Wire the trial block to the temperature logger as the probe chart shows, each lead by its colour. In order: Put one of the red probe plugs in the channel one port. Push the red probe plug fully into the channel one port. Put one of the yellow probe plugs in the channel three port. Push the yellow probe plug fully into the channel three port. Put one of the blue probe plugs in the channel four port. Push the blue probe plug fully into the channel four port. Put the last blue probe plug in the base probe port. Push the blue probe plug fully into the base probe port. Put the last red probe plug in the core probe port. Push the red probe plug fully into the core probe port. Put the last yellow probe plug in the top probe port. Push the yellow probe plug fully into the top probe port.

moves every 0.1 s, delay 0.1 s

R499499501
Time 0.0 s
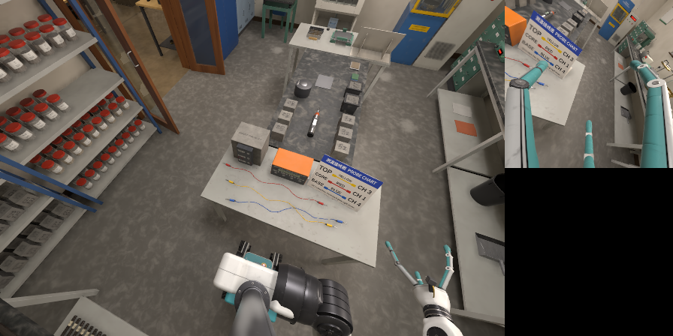C560 R655690265543550576589491456175t500404700i583548700m417548700e580722174

B501504501
B502516504
B504531508
B505545511
B507555513
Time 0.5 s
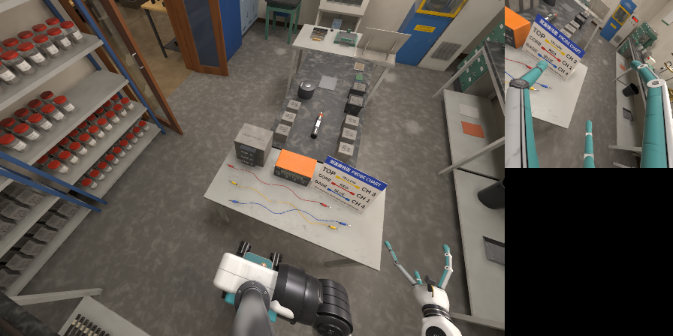C559 R652691266542550576589492456175t500404700i583548700m417548700e576722175

B507559515
B507557515
B506550513
B505539510
B504525507
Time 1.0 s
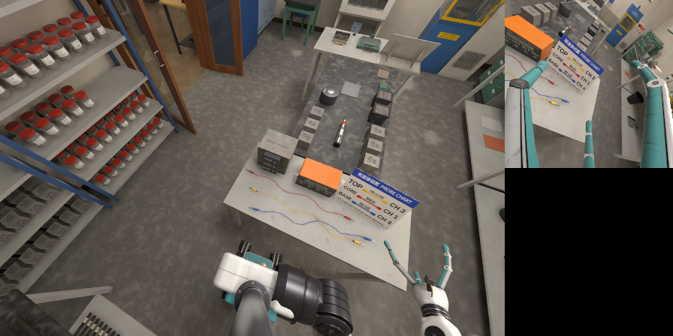C560 R655689264543550575589490456175t500404700i583548700m417548700e584722172

hold
hold
hold
hold
hold
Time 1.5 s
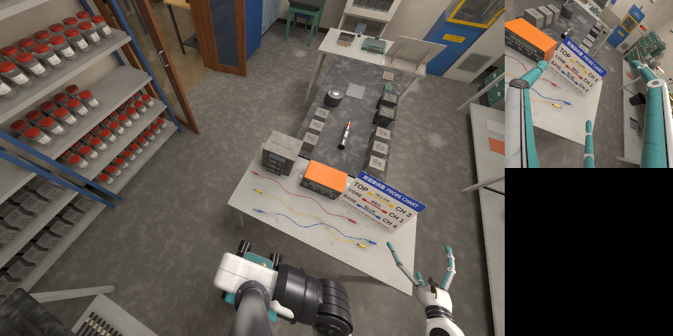C560 R657690264542550576589491456175t500404700i583548700m417548700e580722174

hold
hold
hold
hold
hold
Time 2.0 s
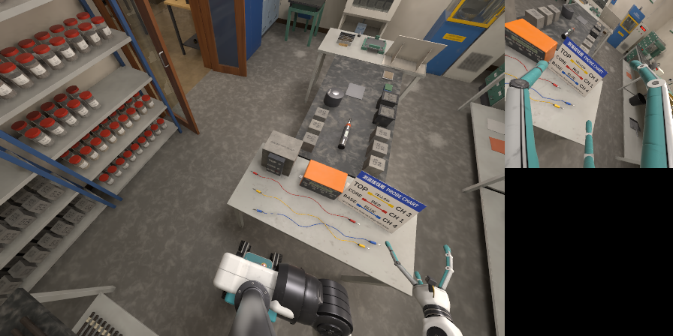C560 R655690265543550576589491456175t500404700i583548700m417548700e580722174

hold
R498504511501501504500t500505500i495497500m505497500 B500500500
R498509522501502509500t500511500i491495500m509495500
R497516537502503516500t500512500i490494500m510494500
R497520546502504521500t500511500i491495500m509495500
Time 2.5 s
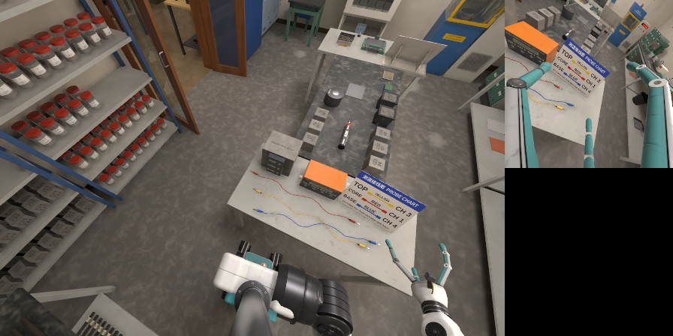C560 R655691268541551576589496455162t500413700i576544700m424544700e581722175

R496523552502506524500t500511500i490495500m510495500
R495524554501507525500t500511500i491495500m509495500
R494523555500508525500t500511500i491494500m509494500
R493522554500509525500t500511500i491494500m509494500e538494527
R493521552499510524500t500511500i490494500m510494500e538493530
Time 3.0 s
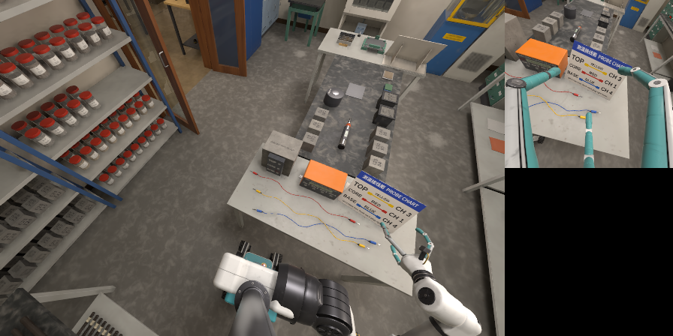C560 R652702290528562574580528447122t500433700i559534700m441534700e597719183

R492519551498511524500t500511500i490495500m510495500e537492532
R492517549497512523500t500511500i490495500m510495500
R492515547496513523500t500511500i490494500m510494500
R491513544495515522500t500512500i490494500m510494500
R491510542495516521500t500512500i490494500m510494500
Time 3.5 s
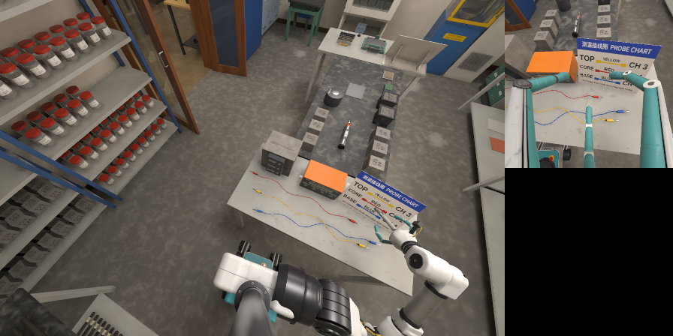C560 R649710308518572567558548434085t500452700i543525700m457525700e612714195

R490508539494517520500t500512500i490494500m510494500
R490506537493517519500t500512500i489494500m511494500
R489503533492518517500t500512500i489494500m511494500e530480540
R488501530491519516500t500513500i489494500m511494500e528480542
R488498526490520514500t500511500i489494500m511494500
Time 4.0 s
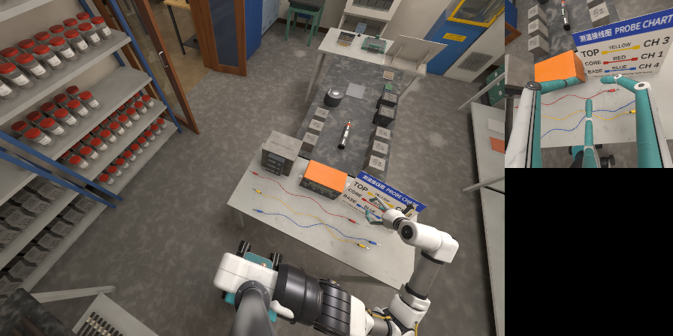C560 R645714321513581557531552420049t500471700i527516700m473516700e623708207

R488496522489521512500t500506500i495497500m505497500e527471537
R487493518489522510500t500503500i495497500m505497500e529461530
R487492515489523508500t500505498i495497498m505497498e529454526
R488491510489524507500t500501500i498498500m502499500e526453525
R488491507489524505500e521458527
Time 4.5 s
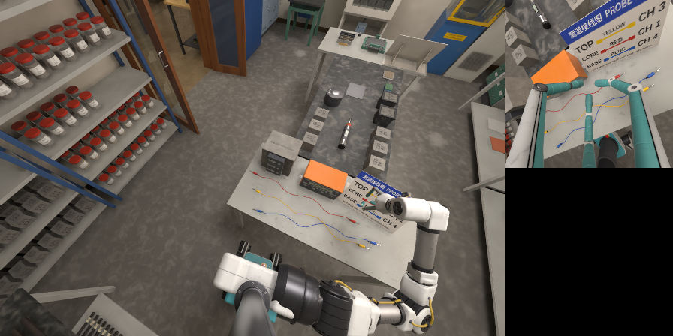C560 R640713328515591539495540408024t500482699i516509699m484510699e636692224

R488490504489524503500m499500501e516464528
R488490501490525501500e512469528
R489490498490525500500e509473528
R489491496491525498500e507475526
R490492494491525497500e505476526
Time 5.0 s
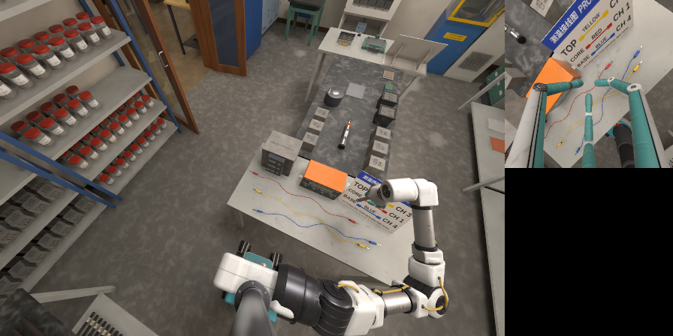C560 R637710327522596519464526411027t500480700i518510700m483510700e641679236

R490493494492525496500e506470521
R490494492493525495500e507462517
R491496491495525493500e508457511
R493499489496526492500e506456511
R494501488497526491500e505461508
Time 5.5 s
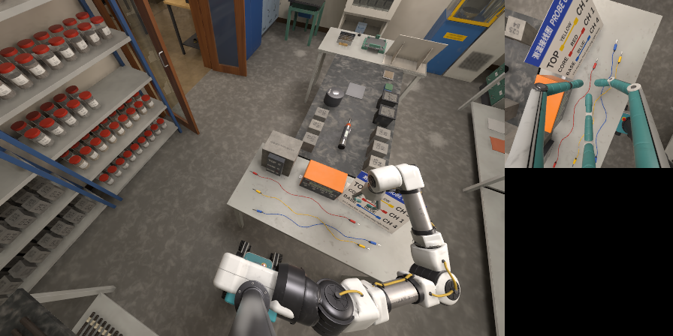C560 R635709324532595503440523423027t500480700i518510700m483510700e643669243

R495505488498526491500e503467508
R495508489499525491500e501472510
R496513490501525490500e499479511
R497516492503524489500e499485510
R499521493505524489500e499488508
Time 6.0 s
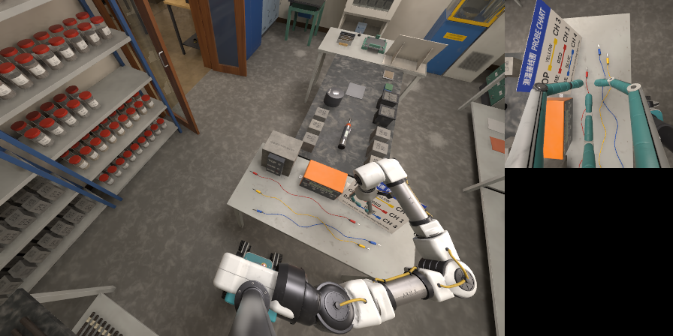C560 R634712319542590488421530447027t500480700i518510700m483510700e644657249

R500527495506523489500e499492508
R502533497508523489500e499492508
R503540499510522489500e498497509
R505548503513521489500e498504508
R506556506515519490500
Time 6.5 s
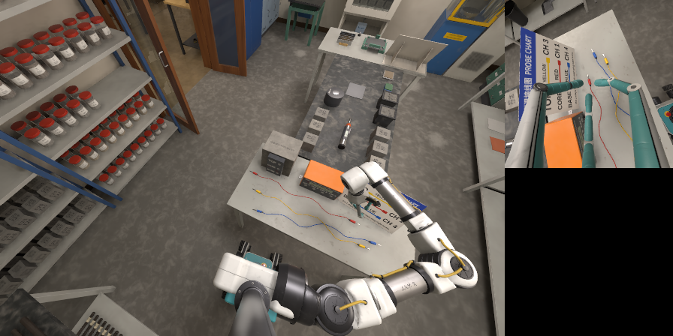C560 R636724317551584482414547477027t500480700i518510700m483510700e643653253

R508563510517517491500
R509566513517515493500
R509560513516511494500
R507549512513508496500
R504532507
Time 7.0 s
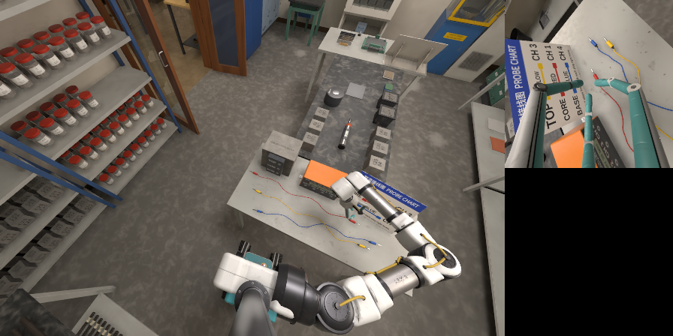C560 R640747322557582488418558506027t500480700i518510700m483510700e641660257

R501516504505502499500
hold
R499501500
hold
hold
hold
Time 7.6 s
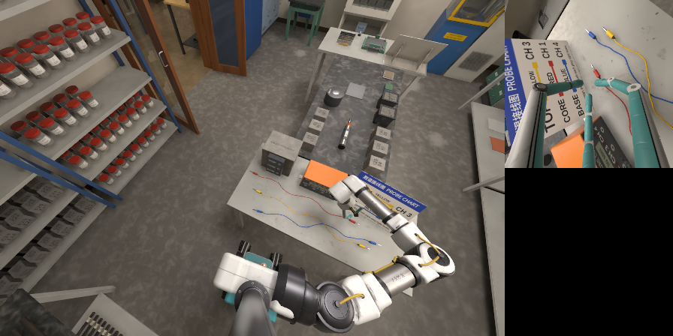C560 R641754324557581491419558512027t500480700i518510700m483510700e641664258

hold
hold
R498498499
R497497499
hold
hold
R498498499
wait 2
R501507501500501500500
R505517504500503500500
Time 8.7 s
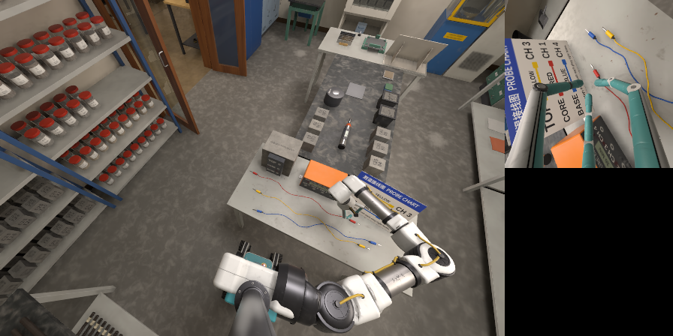C560 R641753324557581491419558512027t500480700i518510700m483510700e641664257

R509532507500507500500
R513542510500511500500e490517520
R515550511500514500500
R515551511501514500500
R512546509501511500500
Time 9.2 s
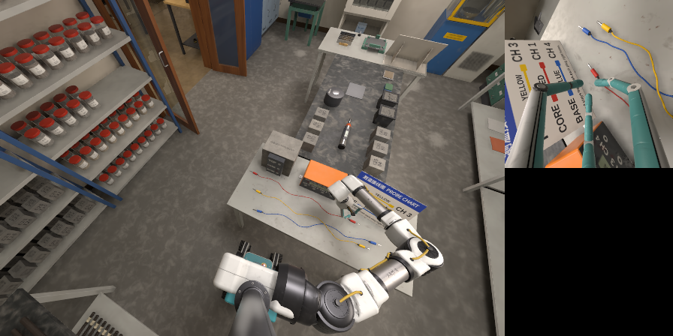C560 R644766326556582485421558520027t500480700i518510700m483510700e638669263

R509537506501507499500
R505523503501504499500
R502512501
hold
hold
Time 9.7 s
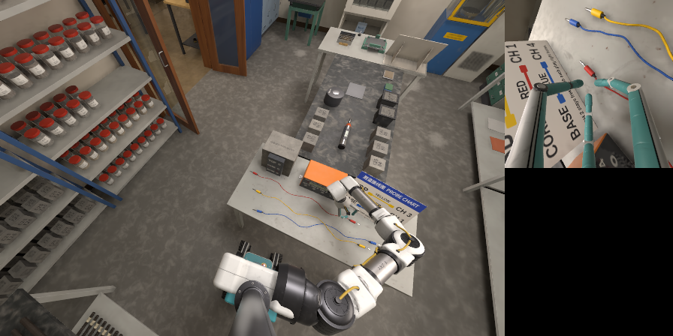C560 R648780328555581480424558529027t500480700i518510700m483510700e633676269

hold
hold
R508501492
R516504484
R524512476500501501500
R525518474
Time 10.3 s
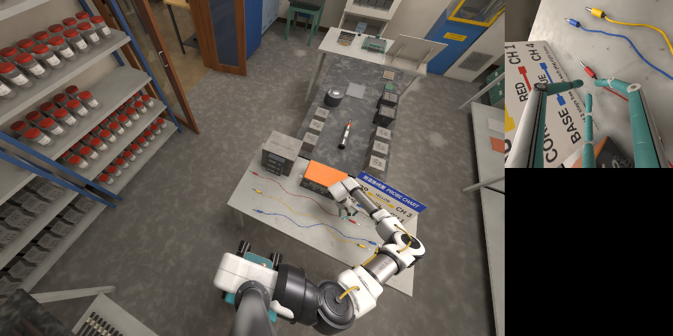C560 R651781327555581480424558529027t500480700i518510700m483510700e634676267

R519521481
R511520489
R504518495
R500514498
R499510499
